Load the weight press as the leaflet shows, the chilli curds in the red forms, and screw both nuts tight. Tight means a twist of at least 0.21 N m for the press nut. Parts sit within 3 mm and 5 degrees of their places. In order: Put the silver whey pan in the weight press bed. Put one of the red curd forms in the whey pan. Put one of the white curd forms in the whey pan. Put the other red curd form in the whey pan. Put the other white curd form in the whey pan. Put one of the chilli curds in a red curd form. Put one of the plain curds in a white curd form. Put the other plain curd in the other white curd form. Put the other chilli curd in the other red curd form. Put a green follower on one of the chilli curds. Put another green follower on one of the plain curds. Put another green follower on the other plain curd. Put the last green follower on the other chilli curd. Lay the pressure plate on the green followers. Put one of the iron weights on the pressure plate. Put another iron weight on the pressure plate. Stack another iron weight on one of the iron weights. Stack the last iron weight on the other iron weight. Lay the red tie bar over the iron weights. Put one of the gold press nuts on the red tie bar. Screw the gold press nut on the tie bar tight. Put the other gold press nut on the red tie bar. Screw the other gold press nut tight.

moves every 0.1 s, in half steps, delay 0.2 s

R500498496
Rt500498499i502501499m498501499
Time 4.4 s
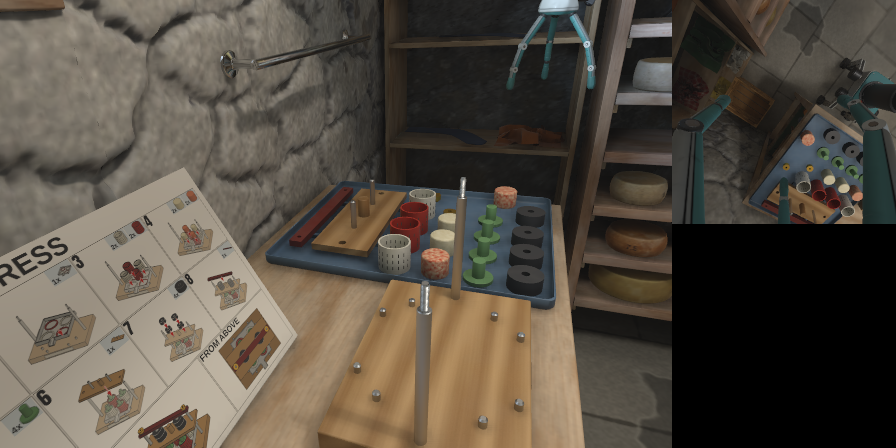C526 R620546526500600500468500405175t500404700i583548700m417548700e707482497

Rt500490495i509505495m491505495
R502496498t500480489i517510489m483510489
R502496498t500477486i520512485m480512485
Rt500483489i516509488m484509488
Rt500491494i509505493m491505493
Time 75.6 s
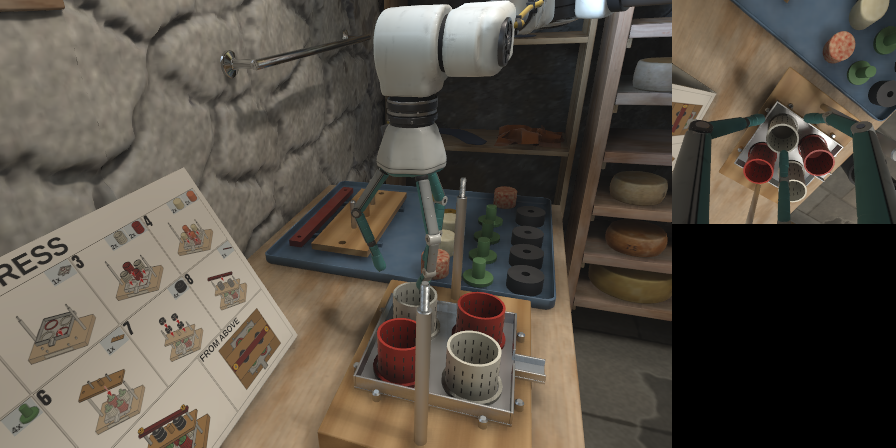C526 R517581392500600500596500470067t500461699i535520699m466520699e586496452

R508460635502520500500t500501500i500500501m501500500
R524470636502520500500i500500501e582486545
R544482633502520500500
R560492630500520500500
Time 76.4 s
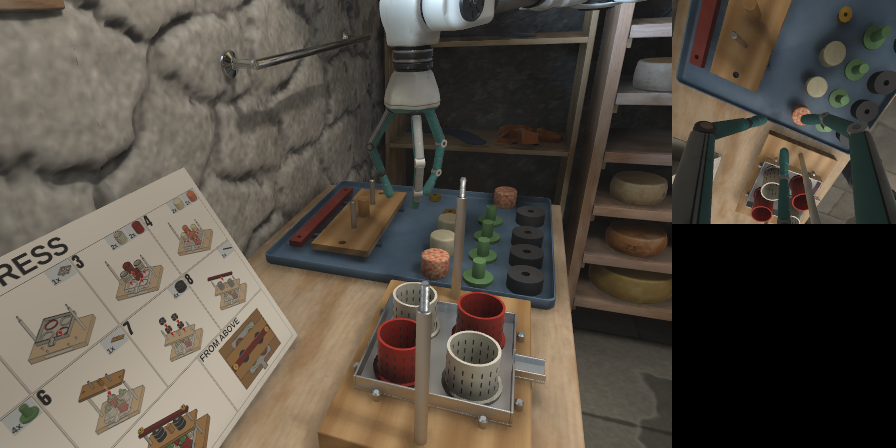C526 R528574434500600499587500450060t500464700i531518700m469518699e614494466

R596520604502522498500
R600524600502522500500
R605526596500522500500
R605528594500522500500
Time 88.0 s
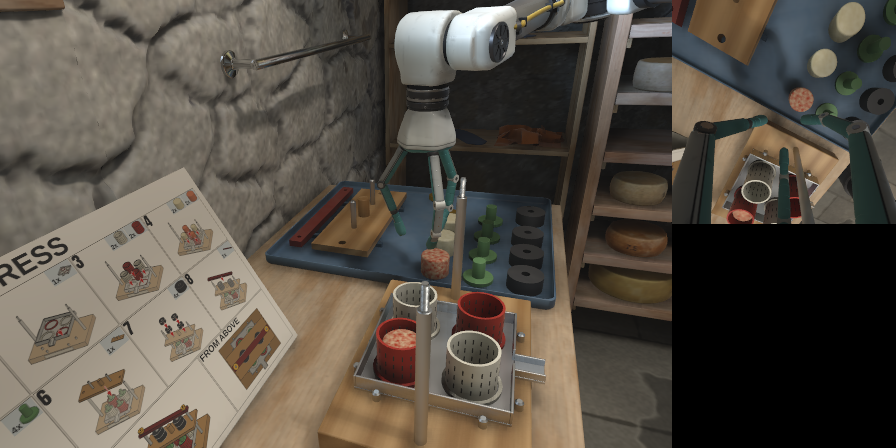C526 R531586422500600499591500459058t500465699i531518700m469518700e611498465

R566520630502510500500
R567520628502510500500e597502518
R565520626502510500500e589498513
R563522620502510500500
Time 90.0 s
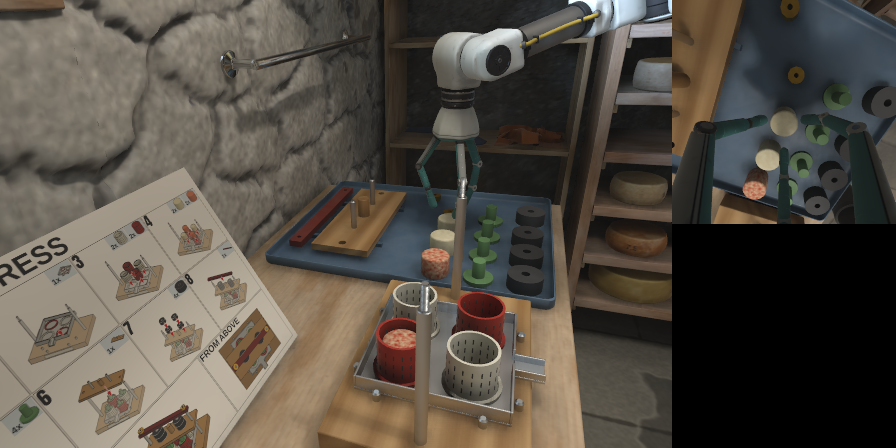C526 R551596463500600500587500451058t500465699i531518700m469518700e640500471

R502532498t500505500i495497500m505497500
R502518498
Rt500505500i495497500m505497500
Rt500505500i495497500m505497500
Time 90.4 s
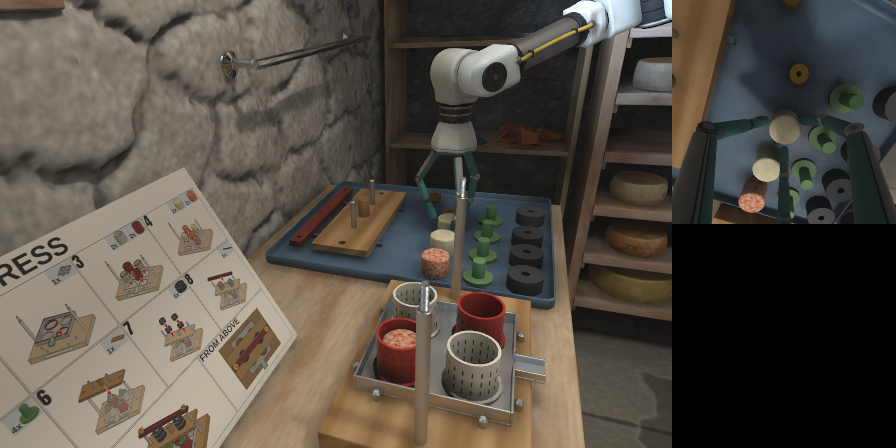C526 R551602463500600499587500451049t500469699i527516700m473515700e638502471

Rt500501500i499499500m501499500
Rt500504499i493496498m506496498
Rt500505498i492495497m508496497
hold
Ri493496498m507496498
R500494498
R500480498
R500460494
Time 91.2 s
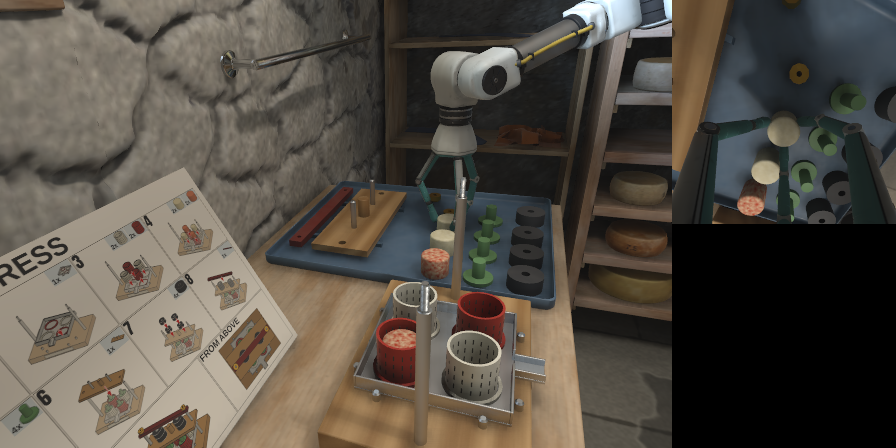C526 R551603463500600499587500451046t500470699i525514699m475514699e638502471

R493430484500498500500
R486406465500494500500
R471396440502492500500e480470501
R459400415500490500500
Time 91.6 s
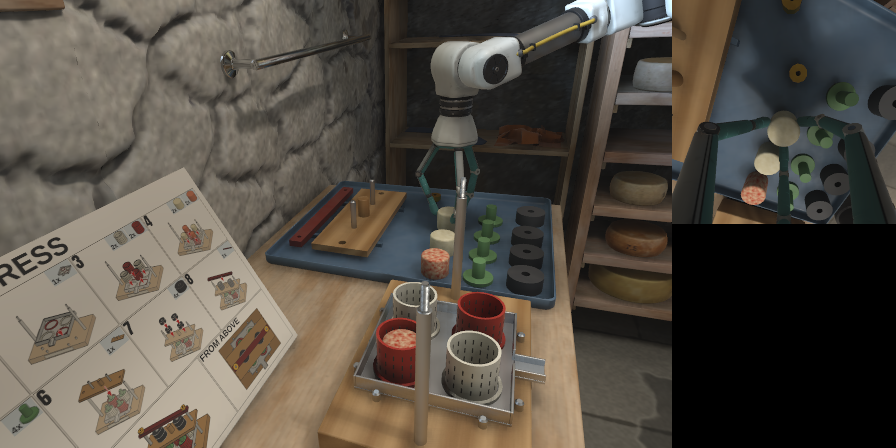C526 R550595462500600499587500452046t500470699i525514699m475514699e639500471

R448414397500488500500
R443428384500486498500
R441442376500486498500
R439450374500484500500
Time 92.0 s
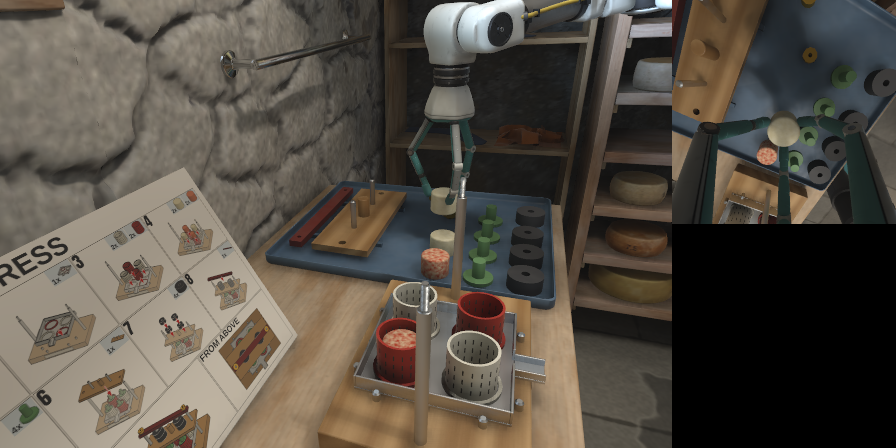C526 R542581447500600500590500457046t500470699i525514699m475514699e631496470

R438458370500484500500
R438464368500484500500
R438468366500484500500e396482464
R442472364500484500500
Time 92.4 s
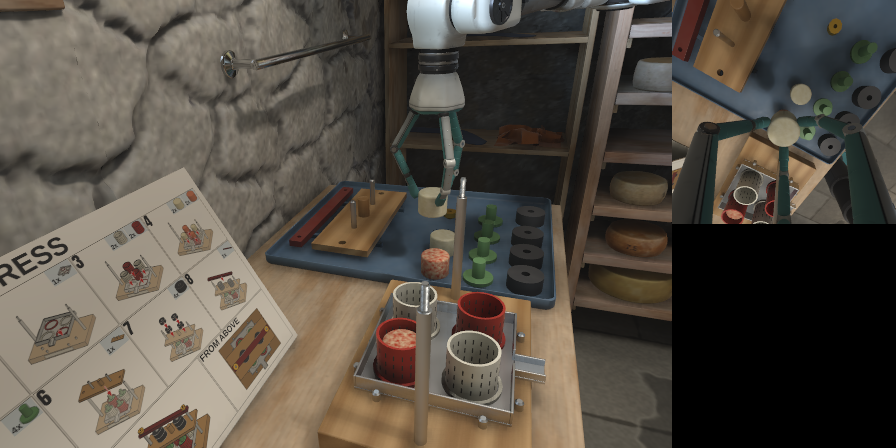C526 R533574427500600500594500465046t500470699i525514699m475514699e615493466

R448476363498484500500
R456480359498484502500
R464484358498486502500e407494446
R475486354500486502500e413490445
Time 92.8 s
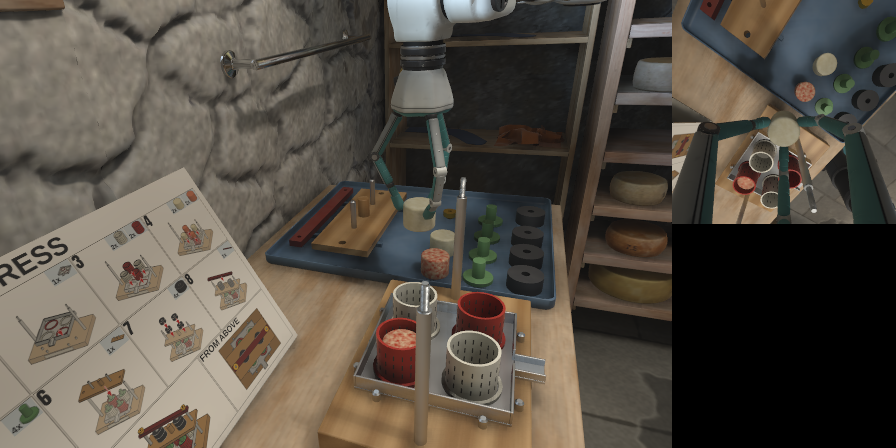C526 R524570406501600500596499473046t500470699i525514699m475514699e598491459

R489494353500486500500e417492443
R505500352500486500500e423496441
R523512355500486500500
R538518360500486500500
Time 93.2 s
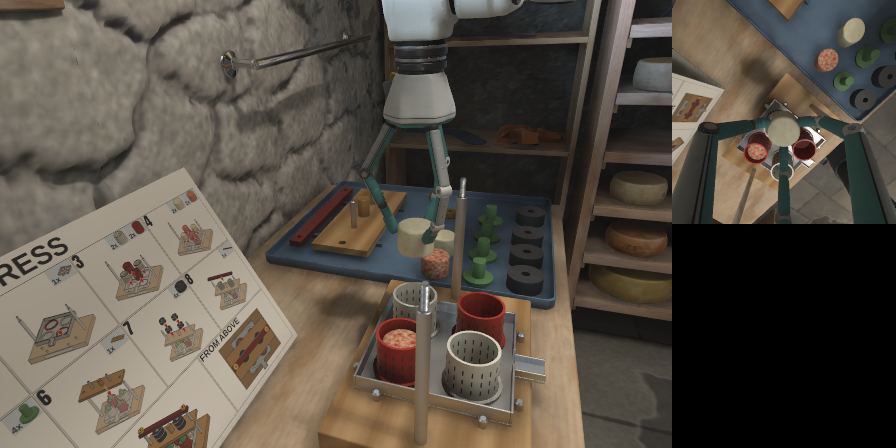C526 R521569383500600500598500481046t500470699i525514699m475514699e583490449

R550526367500486500500
R551528377498488500500
R544524396
R535520422
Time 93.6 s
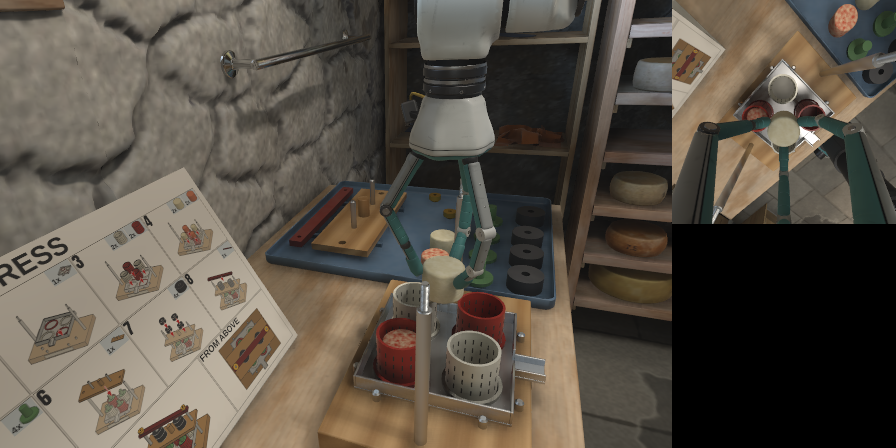C526 R527573362500600500599500489046t500470699i525514699m475514699e573492440

R521516451
R511512477
R505510490
R502508496
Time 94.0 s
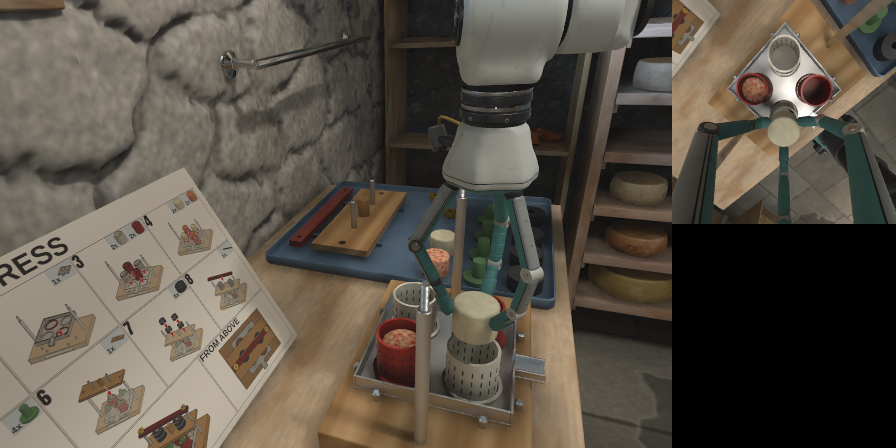C526 R531576352500600500600500490046t500470699i525514699m475514699e569494435

hold
hold
R500498498502500500500
hold
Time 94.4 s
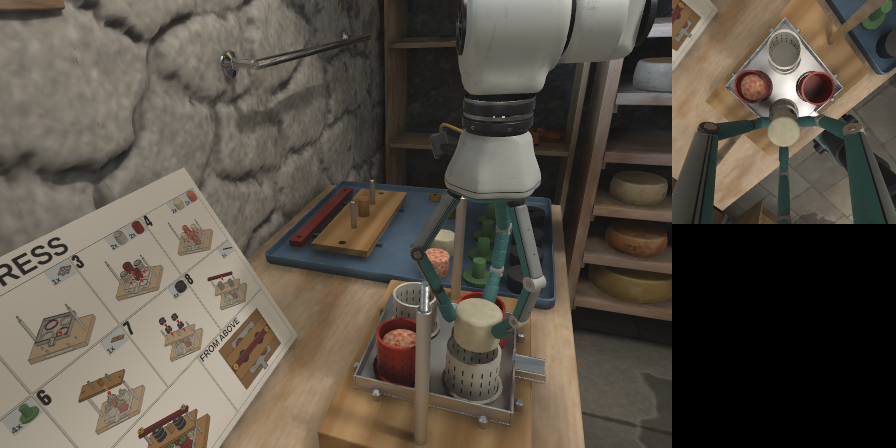C526 R531577352500600499600500490046t500470699i525514699m475514699e569495435

hold
R502498498
hold
hold
R502500498
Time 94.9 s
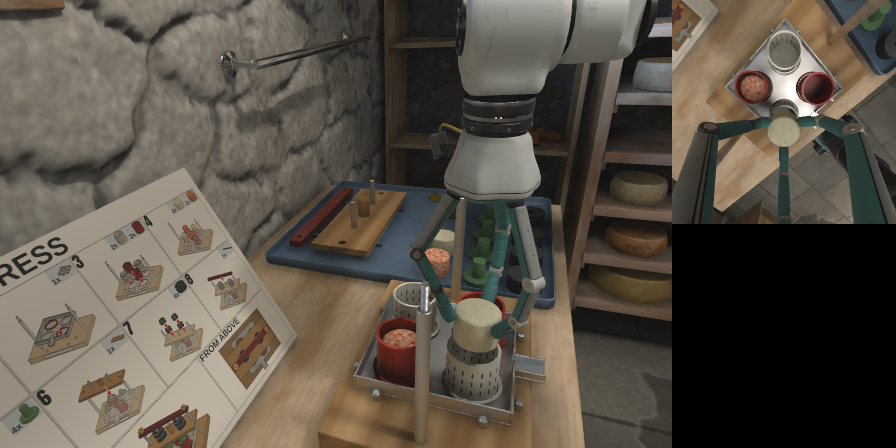C526 R531577352500600500600500490046t500470699i525514699m475514699e569495435

hold
hold
R502498498
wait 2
R502500498
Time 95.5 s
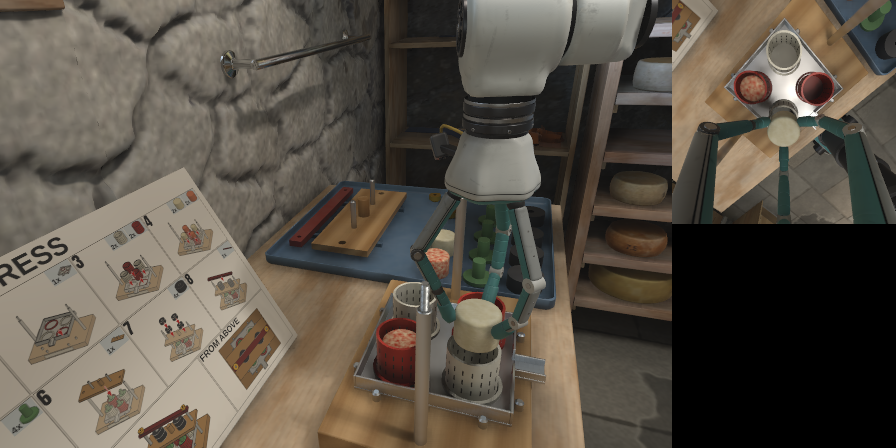C526 R531578352500600500600500490046t500470699i525514699m475514699e569495435

R500506498
R500516498
R500524498e502510504
R502530498e502512504
R502530498
R500530496
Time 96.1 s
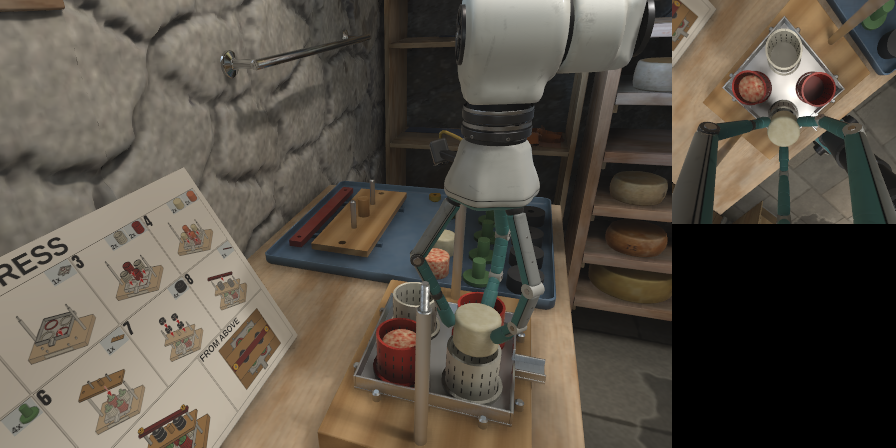C526 R531581352500600500600500490046t500470699i525514699m475514699e569497435

R502528496
R500520498
hold
R502502498
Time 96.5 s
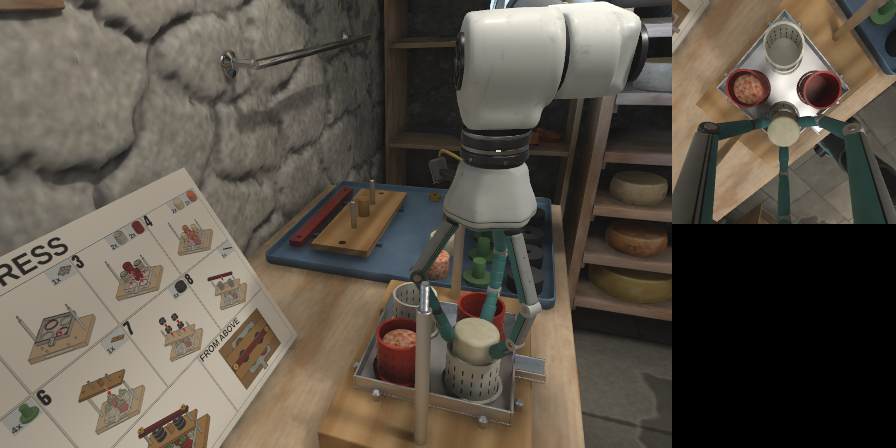C526 R531586352500600500600500490046t500470699i525514699m475514699e568499434

R502498498498500500500
hold
hold
R502498496
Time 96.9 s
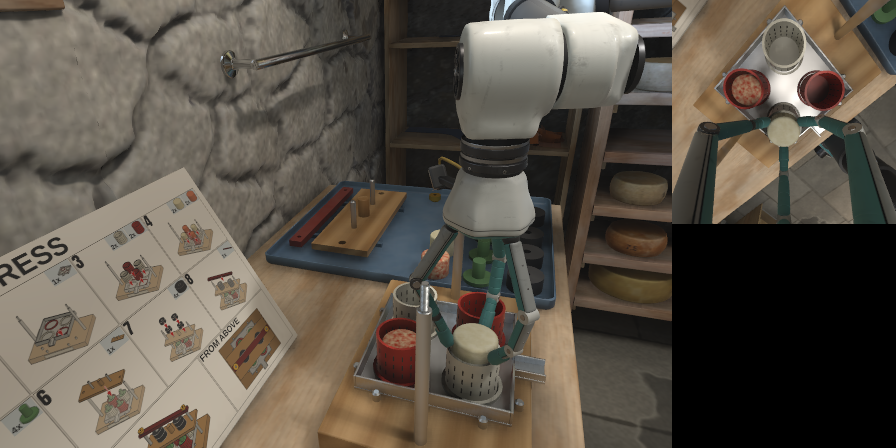C526 R531587352500600500600500490046t500470699i525514699m475514699e569500435

hold
hold
R500498496
hold
R500498496
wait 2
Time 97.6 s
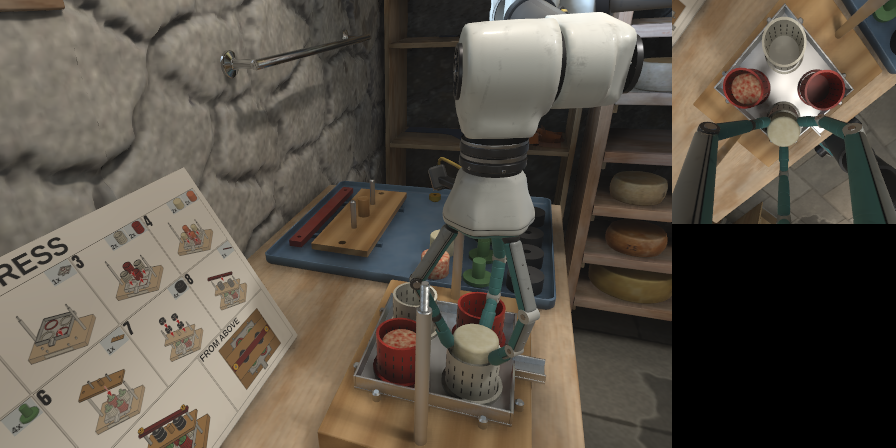C526 R531587352500600499600499490046t500470699i525514699m475514699e569500435

Rt500503499i497498499m503498499
R500496496t500499500i500500501m500500501
R500494496i501500500m499500500
R500490500t500498500i501501500m499501500
R497484510t500498500i502501499m498501499
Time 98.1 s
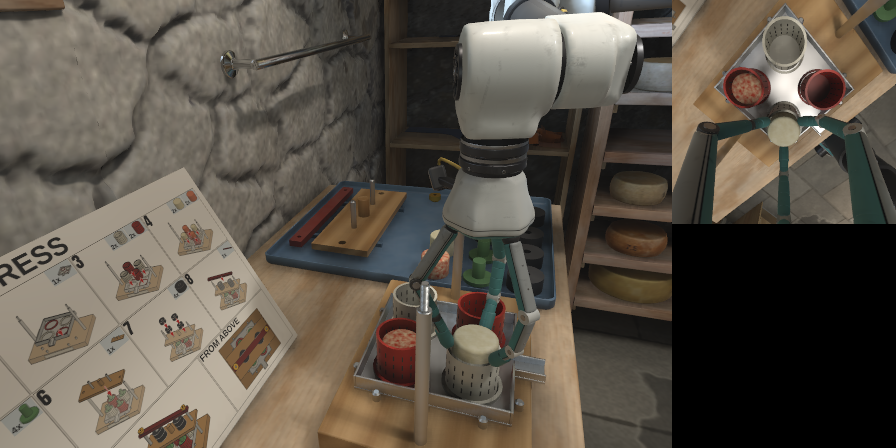C526 R531587352500600499600499490048t500469699i526515700m474515700e569500434

R490476525t500496500i504503500m496503500
R477474557502502500500
R461476588502506500500i503502500m497502500
R451480617502508500500t500499501
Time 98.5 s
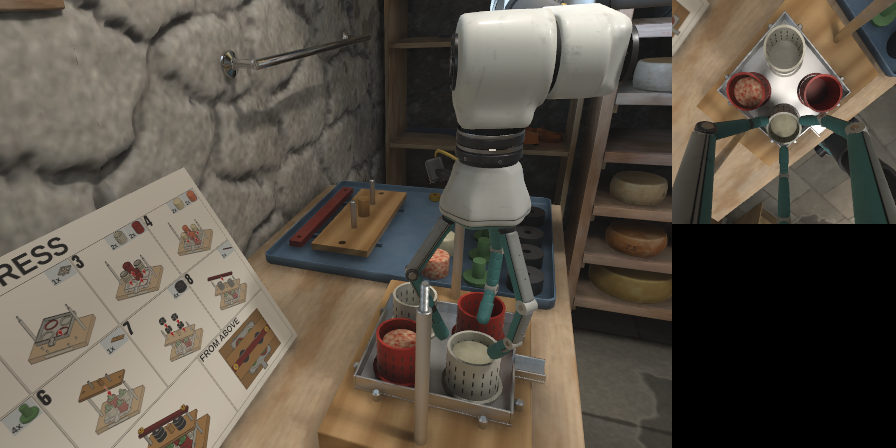C526 R530584355500600499600500490056t500466699i530517700m470517699e570498437

R446482631500508500500
R452486639500508500500e565488560
R460490642500510500500e565490556
R475498645502510502500e573492558
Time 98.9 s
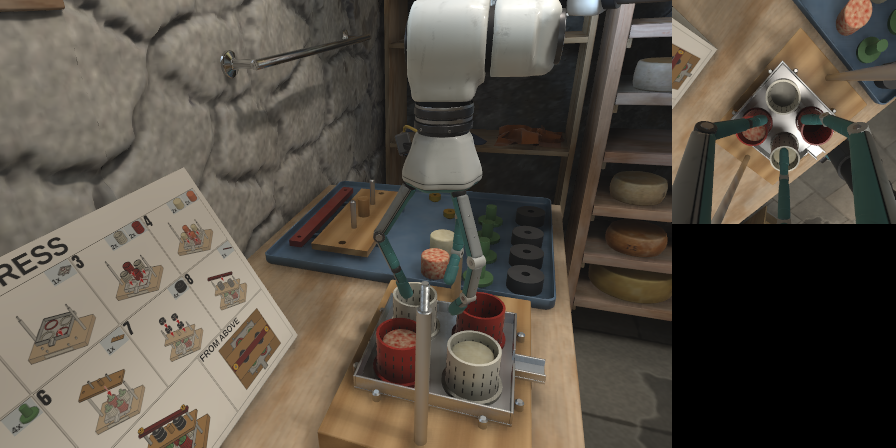C526 R521581375501600499599499486059t500464700i531518699m469518699e579496446

R493504648502510502500
R515510647502510500500
R534516644502510500500
R552522637502510500500
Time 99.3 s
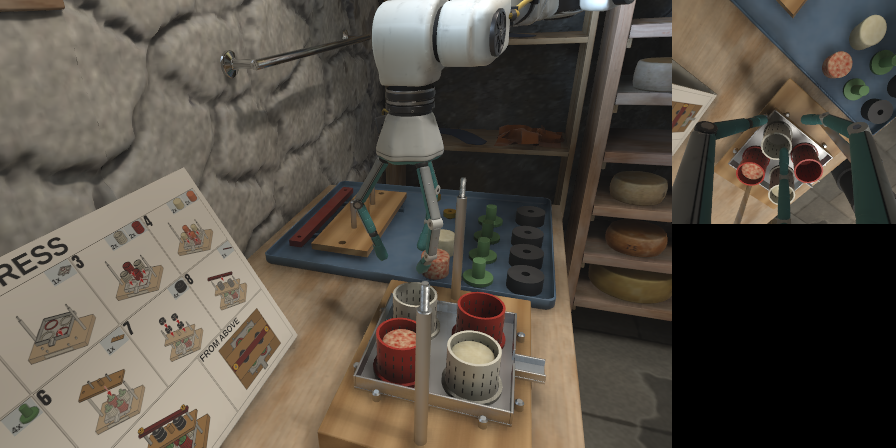C526 R519581398500600499598500480059t500465700i531518699m469518699e591495455

R566526632502510500500e611506555
R577530625502510500500
R581530621502510500500
R581534617502510500500
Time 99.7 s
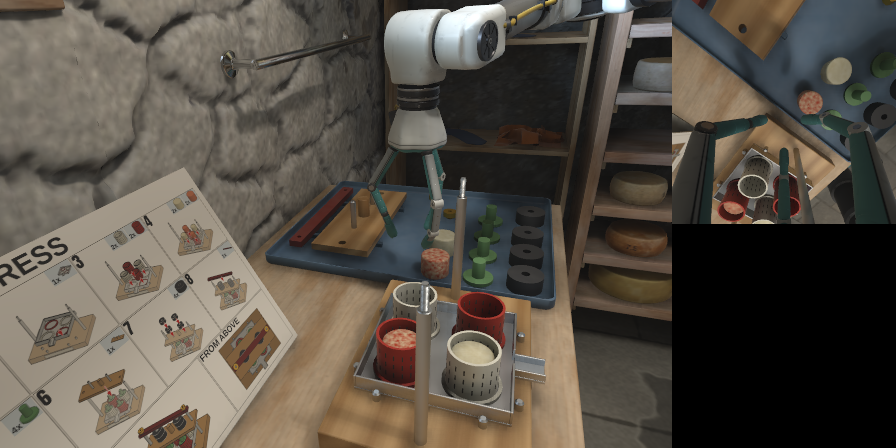C526 R528586421500600500597500475059t500465700i531518699m469518699e607497464

R578534611500508500500
R565534592
R550530571
R532522540502502500500
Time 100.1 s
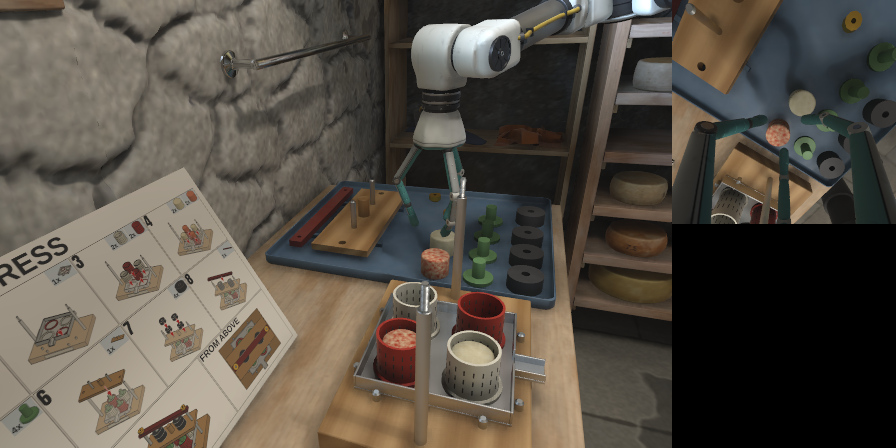C526 R540591439500600499596500470059t500465700i531518699m469518699e625499469

R515514519
hold
hold
hold
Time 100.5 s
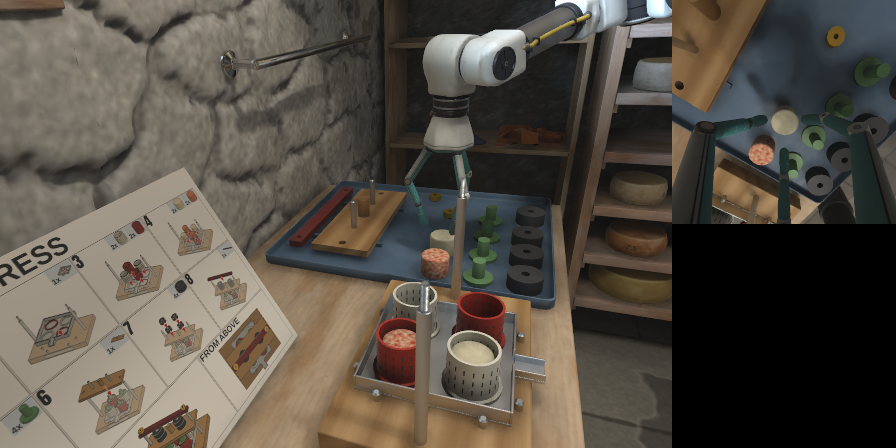C526 R543595444500600500595500470059t500465700i531518699m469518699e629500470

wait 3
R502496498
hold
hold
R500512500
R500528502
R500542500500500498500e488510497
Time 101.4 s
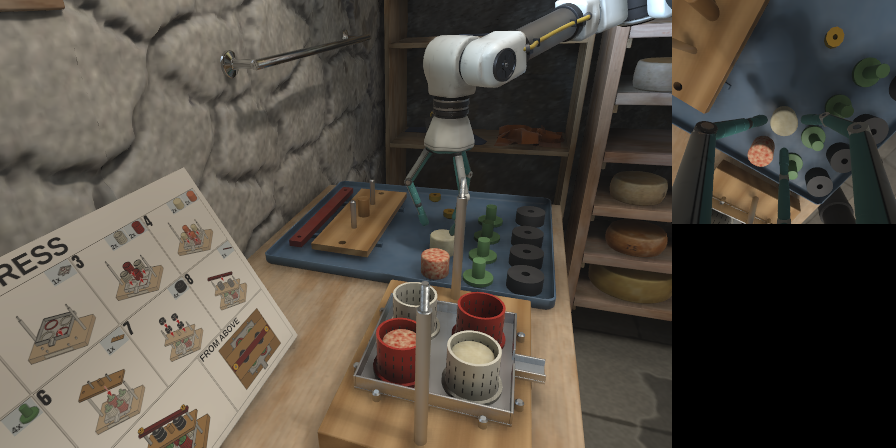C526 R543595445500600500595500470059t500465700i531518699m469518699e629500470

R500542500t500503500i498499500m502499500e488508497
R500530498t500506500i496498500m504498500
R500518498
Rt500506500i496497500m504498500
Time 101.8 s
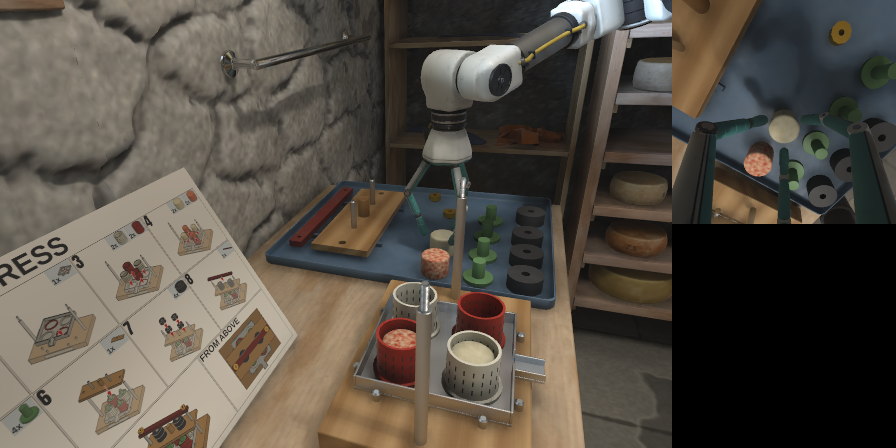C526 R543602445501600500595499470054t500468700i530517699m471517699e627502469

Rt500506500i496497500m504498500
Rt500501500i496497500m504498500
Rt500503499i497498499m502498499
Rt500506498i492495498m507495498
Rt500507498i493496498m506496498
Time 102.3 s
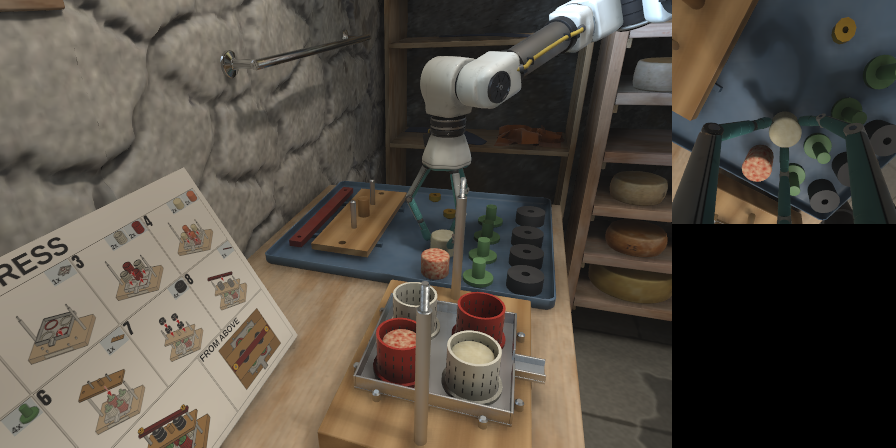C526 R543603445501600500595499470047t500472700i527516700m474516700e627502469

R502488498
R502472496m507496499
R497446490
R489420477500502500500
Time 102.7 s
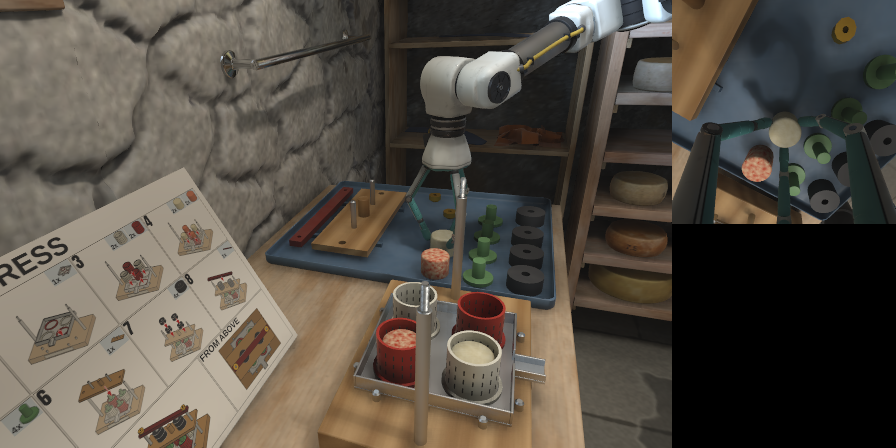C526 R543602445501600500595499470046t500473699i526516699m474515699e628502469

R475404456
R458402431500504500500
R445414409500504500500e433472486
R436428394500506500500e415472479
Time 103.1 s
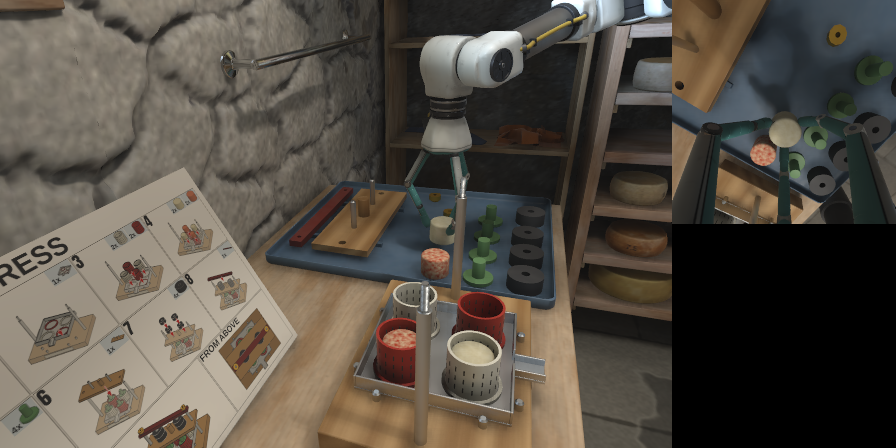C526 R541591441500600500595500469046t500473699i526516699m474515699e625498469

R433440386500506500500e405476472
R429450382500506500500e396482464
R431458378500506500500e396486458
R433464376500506500500e399486454
